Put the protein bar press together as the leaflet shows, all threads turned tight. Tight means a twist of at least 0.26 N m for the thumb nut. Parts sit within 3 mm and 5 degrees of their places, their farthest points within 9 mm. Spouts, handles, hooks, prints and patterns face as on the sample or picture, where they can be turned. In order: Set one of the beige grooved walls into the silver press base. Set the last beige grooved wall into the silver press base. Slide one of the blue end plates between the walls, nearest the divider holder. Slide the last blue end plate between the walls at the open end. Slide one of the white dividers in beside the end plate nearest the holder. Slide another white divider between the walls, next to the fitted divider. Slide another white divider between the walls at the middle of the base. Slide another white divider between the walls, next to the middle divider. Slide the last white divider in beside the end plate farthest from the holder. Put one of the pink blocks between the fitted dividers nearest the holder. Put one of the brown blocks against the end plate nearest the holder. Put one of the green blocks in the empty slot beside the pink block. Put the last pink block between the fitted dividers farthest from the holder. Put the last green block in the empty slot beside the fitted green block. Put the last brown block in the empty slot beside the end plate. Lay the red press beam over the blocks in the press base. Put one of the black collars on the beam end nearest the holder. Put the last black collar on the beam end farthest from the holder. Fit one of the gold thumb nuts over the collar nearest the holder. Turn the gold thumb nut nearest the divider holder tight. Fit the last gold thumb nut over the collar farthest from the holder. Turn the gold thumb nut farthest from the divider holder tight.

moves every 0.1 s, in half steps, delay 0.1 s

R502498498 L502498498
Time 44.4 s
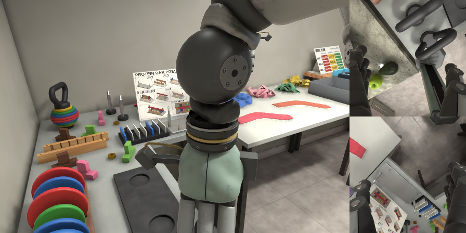C523 R580551509501600500474500403126t500425645i523574647m500574647r477574647e652467489 L512570309500600500525500597126t500576645i523426647m500426647r477426647e567477262

R502494498 L502494498
R502482498e496484499 L502484498e497484504
R502468498e496468501 L502468498e495468503
R504454499e496456499 L502454498e497456504
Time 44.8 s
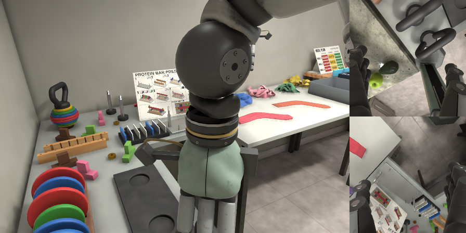C523 R580549509501600500474500403126t500425645i523574647m500574647r477574647e652466488 L512567309500600499525500597126t500576645i523426647m500426647r477426647e568476262

R504448499e494454497 L502448498e499454504
R502448500e494454497 L502448500e499454504
R502456498e494458499 L502456500e497458504
R502460498e496460501 L502460498e497460504
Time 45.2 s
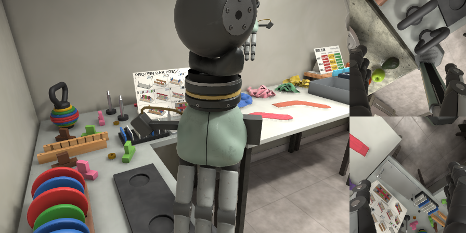C523 R580538509501600500474500403126t500425645i523574647m500574647r477574647e652456488 L512556309500600499525500597126t500576645i523426647m500426647r477426647e568466263

R502460498e496460501 L502460498e498460502
R502456498e496458499 L502456498e498458502
R502460498e496460499 L504460499e495460503
R502462498e496460501 L502462498e495460503
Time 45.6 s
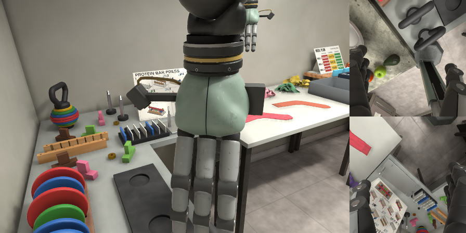C523 R580529509501600500474500403126t500425645i523574647m500574647r477574647e652447488 L512548309500600499525500597126t500576645i523426647m500426647r477426647e568457263

R502470498e495464505 L502470498e492464501
R502486498 L502486498e494480501
hold
hold
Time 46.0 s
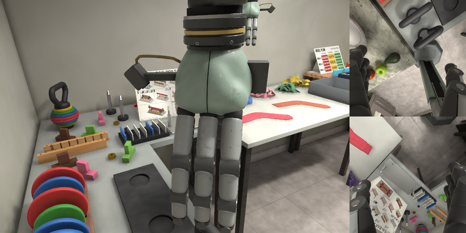C523 R580525509501600500474500403126t500425645i523574647m500574647r477574647e652440489 L513543309500600500525500597126t500576645i523426647m500426647r477426647e567450262

hold
hold
R504496499
hold
L503498496500496500500
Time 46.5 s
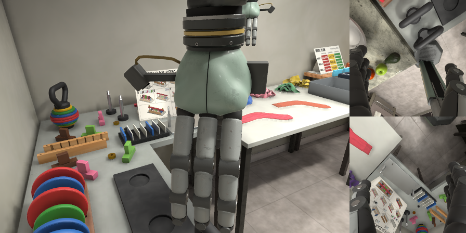C523 R580525509501600500474500403126t500425645i523574647m500574647r477574647e653441489 L512543309500600499525500597126t500576645i523426647m500426647r477426647e567450262

L501496490502492500500
L500494484502488502500
L501494480502484502500e511498492
L503494476502478502500e514498490
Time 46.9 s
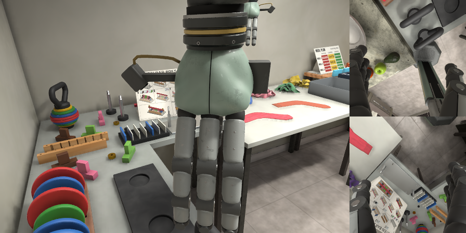C523 R580525509501600500474500403126t500425645i523574647m500574647r477574647e652441489 L512542308500600500520500598126t500576645i523426647m500426647r477426647e568451261

L504492472504474503500e516500484
L505492468504470503500e519502481
L505492466504466501500e521504479
L505494462506462501500e524508475
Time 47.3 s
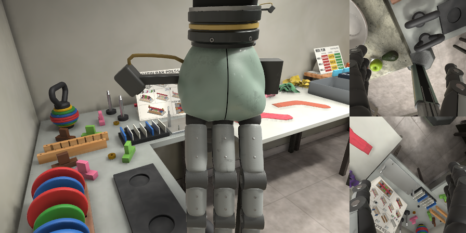C523 R580524509501600500474500403126t500425645i523574647m500574647r477574647e653440489 L512541302498600502501498600126t500576645i523426647m500426647r477426647e573451257

L506496460508458501500e528508472
L508498461508454501500e531512470
L512498461510452499500e531516470
L514500462510450497500e531518468
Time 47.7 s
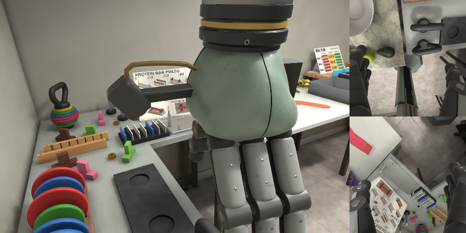C523 R580525509501600500474500403126t500425645i523574647m500574647r477574647e652441489 L513541294496600507470492595126t500576645i523426647m500426647r477426647e579453250

L515504464512446498500e531522466
L517510468515444496500e531528466
L516514474517444494500e531532468
L515516478518442490500e527536469
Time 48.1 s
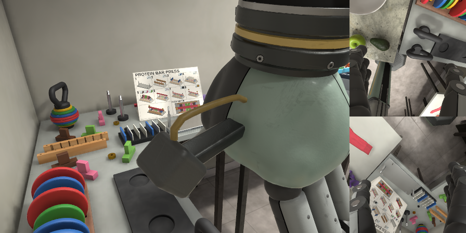C523 R580524509501600500474500403126t500425645i523574647m500574647r477574647e652440489 L516542287493599515435485574126t500576645i523426647m500426647r477426647e587459242

L516520484520440489500e525542469
L517524492520440487500e523548469
L518526503523442483500e518552472
L516528512523442481500e514554476
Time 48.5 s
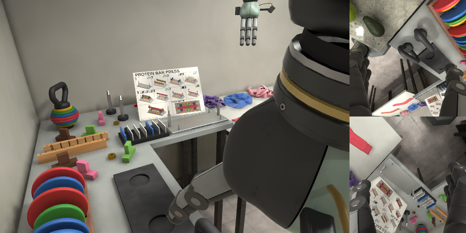C523 R580524509501600500474500403126t500425645i523574647m500574647r477574647e652440489 L519547284492596526408483536126t500576645i523426647m500426647r477426647e594468235

L515528522523444479500e507554481
L516530533524446475500e501560482
L514530542524448473500e494564487
L511528550522450471500e487568490
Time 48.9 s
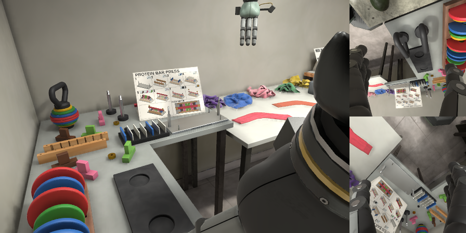C523 R580524509501600500474500403126t500425645i523574647m500574647r477574647e652440489 L522553289493591540400496492126t500576645i523426647m500426647r477426647e596481230

L510524560523452467500e478566497
L510520568521456465500e472562500
L512518572519460464500e467558505
L511512578516462462500e460552510
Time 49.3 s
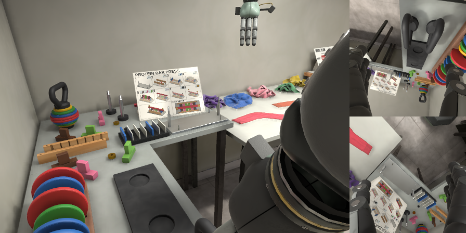C523 R580524509501600500474500403126t500425645i523574647m500574647r477574647e652441489 L524559302498585553412523459126t500576645i523426647m500426647r477426647e592494229

L512508585514464460500e453548515
Re498502502 L514504585510468461500e450538521
L516500585505470462500e446532525
L516496583501472462500e441520528
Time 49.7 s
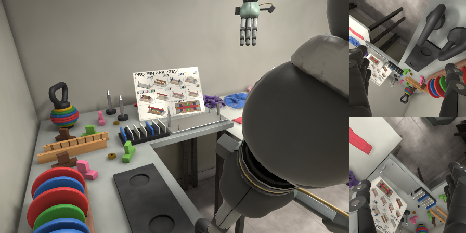C523 R580524509501600500474500403126t500425645i523574647m500574647r477574647e652441489 L526561321506578562436550442126t500576645i523426647m500426647r477426647e583504232

L523496580498474461500e441512532
L522490574493476465500e438506536
L522492570489476464500e442494540
L525492566485476465500e441484544
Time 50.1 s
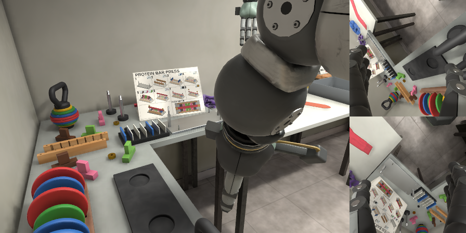C523 R580524509501600500474500403126t500425645i523574647m500574647r477574647e652441489 L529560338515577562465563431126t500576645i523426647m500426647r477426647e571507239

L524490556482476469500e443480542
L523492548480474473500e452474542
L523494540477474476500e456466542
L522494531475474478500e459456545
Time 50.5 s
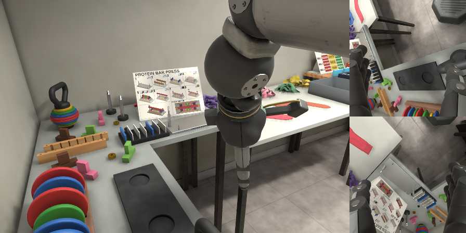C523 R580524509501600500474500403126t500425645i523574647m500574647r477574647e652441489 L534559351523580555494558419126t500576645i523426647m500426647r477426647e559502248

L517494525472472482500e461452543
L514496516472470486500e470448542
L511496510471470488500e474446541
L506496503473470492500e480444538
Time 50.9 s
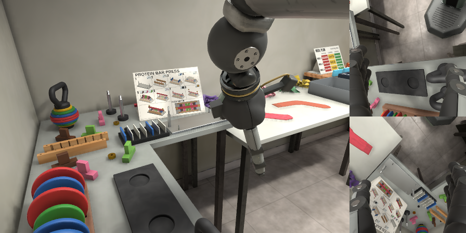C523 R580525509501600500474500403126t500425645i523574647m500574647r477574647e653441489 L537558357524587543519540410126t500576645i523426647m500426647r477426647e551492256

L503498496473468494500e485446536
L501498490472468496500e489446535
L498496486474468498500e495442534
L494494483475468503500e500444530
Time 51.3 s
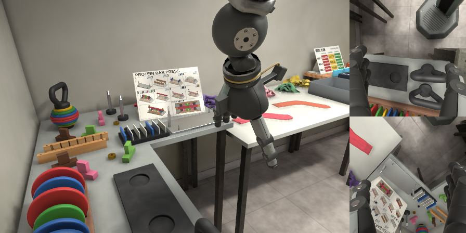C523 R580524509501600500474500403126t500425645i523574647m500574647r477574647e653441489 L538558356520594529542519411126t500576645i523426647m500426647r477426647e548480264

L493492481477468503500e502448529
L491492478479470503500e504452527
L489492478481472505500e506454525
L489492478483472506500e507460521
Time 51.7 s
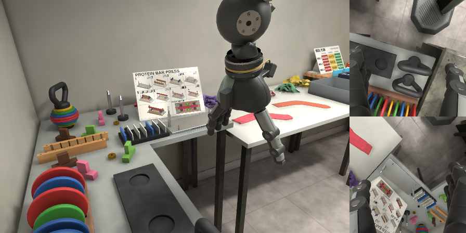C523 R580524509501600500474500403126t500425645i523574647m500574647r477574647e653441489 L535557352512598517562505422126t500576645i523426647m500426647r477426647e549469270

L489490478485474506500e509462520
L491490477487478506500e510464518
L493490479489480506500e510468516
L493492481491482507500e510472516
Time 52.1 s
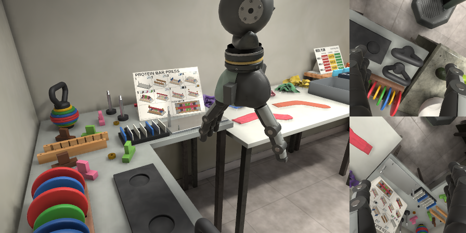C523 R580524509501600500474500403126t500425645i523574647m500574647r477574647e653441489 L532555347506600507576500435126t500576645i523426647m500426647r477426647e551460274

L492492485493484505500e506480513
L494492487493488505500e505484511
L496494487495490503500e505488509
L499496492498494502500
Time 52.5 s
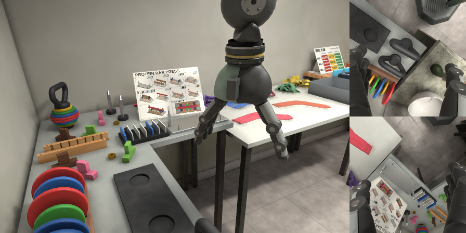C523 R580524509501600500474500403126t500425645i523574647m500574647r477574647e653441489 L530553344501600501584500445126t500576645i523426647m500426647r477426647e553455276

L501498496
hold
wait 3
L503498496
L505498495
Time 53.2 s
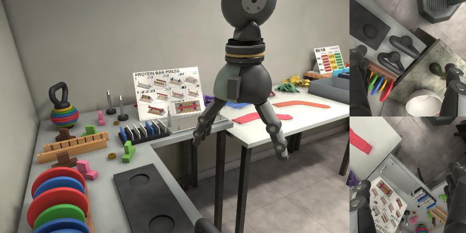C523 R580525509501600500474500403126t500425645i523574647m500574647r477574647e653441489 L530553343500600500585500447126t500576645i523426647m500426647r477426647e553455276

hold
hold
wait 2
R504498499
R508500501500502502500 L502498498
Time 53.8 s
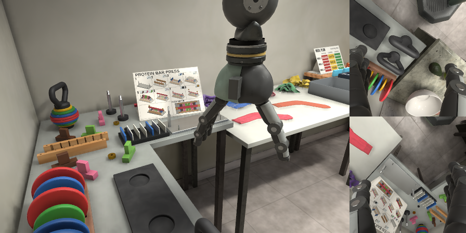C523 R580524509501600500474500403126t500425645i523574647m500574647r477574647e653441489 L530553343500600500585500447126t500576645i523426647m500426647r477426647e554455276

R512502504497502504500
R515504506497504504500
R517504507495504503500
R521508507495506505500
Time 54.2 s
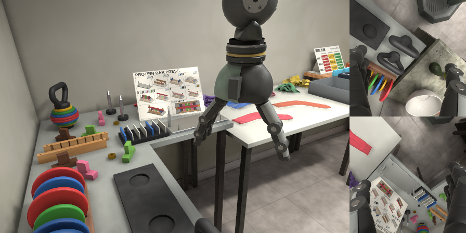C523 R582525510499600498472498404126t500425645i523574647m500574647r477574647e655442490 L530553343500600500585500447126t500576645i523426647m500426647r477426647e554455276

R523510507493506507500e527516510
R525516508493506507500
R525518508491506507500
R526522504489506506500
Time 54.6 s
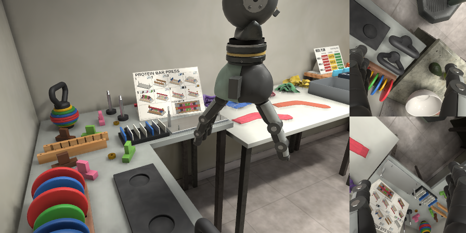C523 R586528513494600493469492405126t500425645i523574647m500574647r477574647e662446492 L530553343500600500585500447126t500576645i523426647m500426647r477426647e554454276

R524528501489506508500
R521532497488506510500
R517536492486504510500
R512540486484502510500
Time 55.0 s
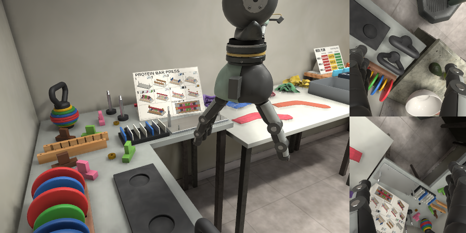C523 R591534513487598485465481408126t500425645i523574647m500574647r477574647e671455497 L530553343500600500585500447126t500576645i523426647m500426647r477426647e553455276

R505544479484500510500e523560524
R498546471484498510500e518568527
R491546464482496510500e512570526
R484546457482494510500e504570525
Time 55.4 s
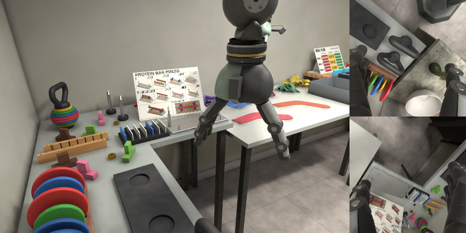C523 R591544509480594473467468411126t500425645i523574647m500574647r477574647e677468502 L530553343500600500585500447126t500576645i523426647m500426647r477426647e553455276

R475546448482490512500e496576526
R468540441482488512500e488574525
R461538432484486512500e476574523
R458532425486482510500e467568521
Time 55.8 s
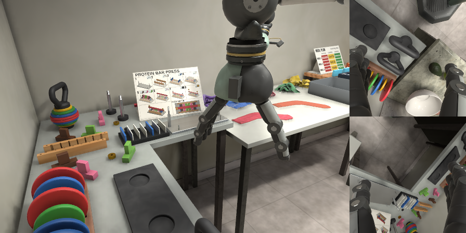C523 R586554498475588459476453415126t500425645i523574647m500574647r477574647e676484507 L530553343500600500585500447126t500576645i523426647m500426647r477426647e553454276

R453528418486478510500e454564522
R451522416488478510500e447558519
R450514412491476509500
R452506410495472509500
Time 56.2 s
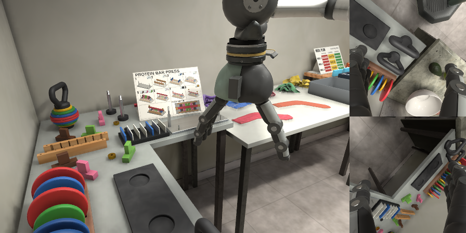C523 R576561481476581446493443418126t500425645i523574647m500574647r477574647e668497511 L530553343500600500585500447126t500576645i523426647m500426647r477426647e554454276

R455504409497470510500e428532512
R459498409499470508500e422520507
R464492414503470508500e420508507
R470492417507470507500e419496500
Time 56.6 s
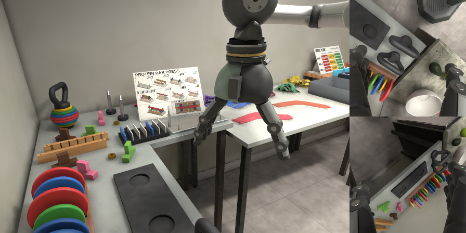C523 R566562462484578439514441421126t500425645i523574647m500574647r477574647e653504513 L530553343500600500585500447126t500576645i523426647m500426647r477426647e553454276

R475490424509470507500e419486498
R480490428511470508500e422478493
R485490437513472506500e425468489
R489490448517472507500e429458486
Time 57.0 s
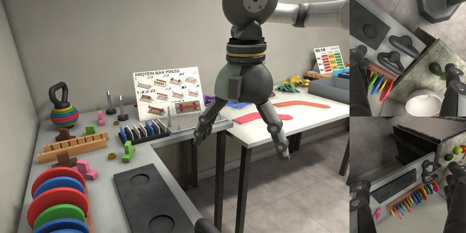C523 R560560445493581442535447423126t500425645i523574647m500574647r477574647e636501512 L530553343500600500585500447126t500576645i523426647m500426647r477426647e554454276

R492490456520474505500e432456484
R495492467520476505500e440450479
R497492475521478505500e447444476
R500492484521480505500e453444473
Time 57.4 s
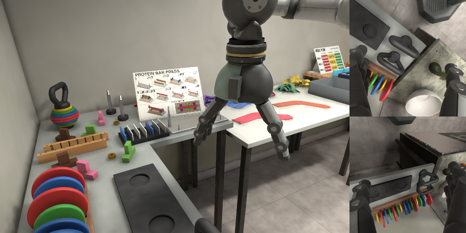C523 R558559436501588453552460425126t500425645i523574647m500574647r477574647e622491509 L530553343500600500585500447126t500576645i523426647m500426647r477426647e554454276

R501492492524482503500e459440474
R500492498524484503500e462442470
R499490504524486503500e470444471
R501490510522490503500e478446473
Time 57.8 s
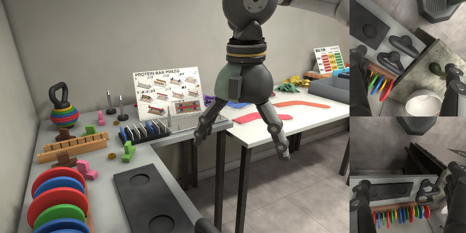C523 R558558435503595469564474427126t500425645i523574647m500574647r477574647e614479503 L530553343500600500585500447126t500576645i523426647m500426647r477426647e554454276

R502490514520490503500e484448473
R502490516520492503500e486452472
R502490516520494503500e486458472
R502488516518494503500e492460475
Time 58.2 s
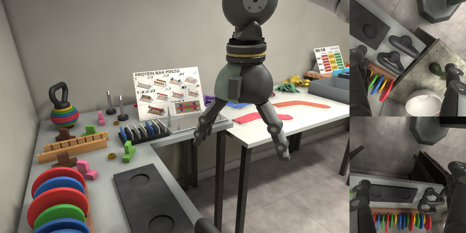C523 R557556438503599484570487429126t500425645i523574647m500574647r477574647e611468498 L530553342500600500585500447126t500576645i523426647m500426647r477426647e554454276

R500490514514494502500e493466479
R500492514512496502500e495472481
R502492512510498503500e496476483
R503492510508500501500e498482488
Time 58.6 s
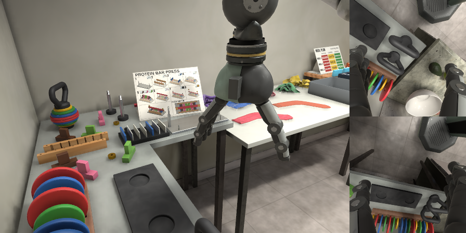C523 R557554442501600495573496431126t500425645i523574647m500574647r477574647e610460493 L530553342500600500585500447126t500576645i523426647m500426647r477426647e554454276

R503494508506500501500e495488489
hold
hold
hold
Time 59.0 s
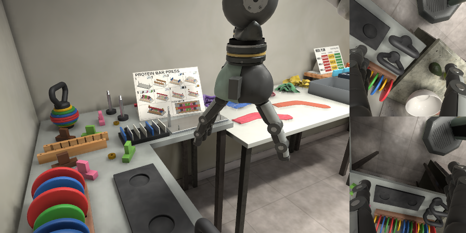C523 R557553444500600500573500431126t500425645i523574647m500574647r477574647e610457491 L530553342500600500585500447126t500576645i523426647m500426647r477426647e554454276

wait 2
R504496499
R506496499
R504498499
hold
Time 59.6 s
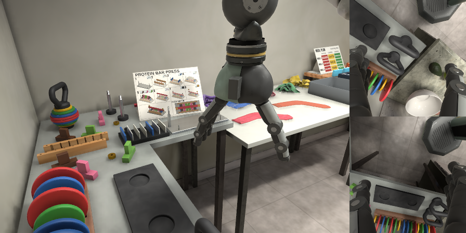C523 R557553444500600500573500431126t500425645i523574647m500574647r477574647e610457491 L530553342500600500585500447126t500576645i523426647m500426647r477426647e554454276

hold
B501500499
B505500495
B513499487
B523498477
